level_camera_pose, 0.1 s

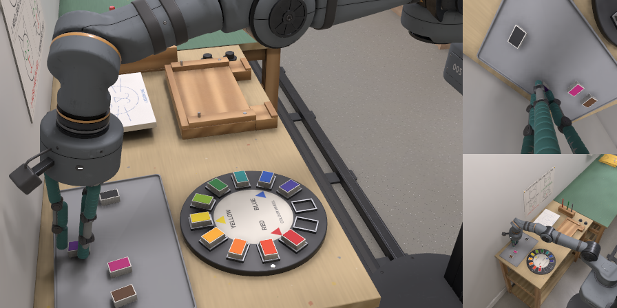R -224 554 549, -20 98 -4, 97 20 16, 24. Camera 1321, 0 59 81, 100 0 0
R444638387480598496597520516024

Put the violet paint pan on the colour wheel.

R444635387480598496597520516022
